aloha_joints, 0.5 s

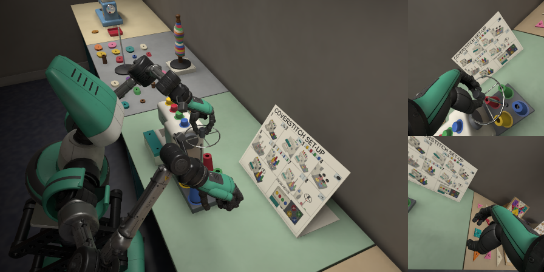R joints 144 73 -76 96 90 -100 23, 519 -380 323, 0 0 -100, 100 0 0, 45, tips 15 17 124, 24 77 126, 6 77 125, -10 41 66, -21 40 59. L joints 146 12 -82 84 87 -103 78, 527 -43 308, -1 1 -100, -99 -15 1, 14, tips 15 -31 124, 24 -59 125, 6 -59 125, -10 -42 56, -22 -42 51. Torso joints 88. Base. Camera 398 -922 1008, 12 77 -63, 99 -16 0
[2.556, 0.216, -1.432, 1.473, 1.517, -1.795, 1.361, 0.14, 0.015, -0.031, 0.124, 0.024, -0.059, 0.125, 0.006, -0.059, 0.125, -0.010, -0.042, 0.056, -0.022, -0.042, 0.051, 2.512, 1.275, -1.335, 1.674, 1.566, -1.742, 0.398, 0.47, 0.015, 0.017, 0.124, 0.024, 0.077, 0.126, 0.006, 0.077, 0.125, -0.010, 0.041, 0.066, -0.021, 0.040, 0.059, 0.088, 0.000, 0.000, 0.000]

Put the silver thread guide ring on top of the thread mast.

[2.547, 0.212, -1.433, 1.486, 1.513, -1.791, 1.378, 0.00, 0.017, -0.048, 0.119, 0.022, -0.050, 0.122, 0.006, -0.052, 0.122, -0.010, -0.042, 0.056, -0.021, -0.042, 0.051, 2.512, 1.275, -1.334, 1.674, 1.566, -1.742, 0.398, 0.47, 0.015, 0.017, 0.124, 0.024, 0.077, 0.126, 0.006, 0.077, 0.125, -0.010, 0.041, 0.066, -0.021, 0.040, 0.059, 0.088, 0.000, 0.000, 0.000]
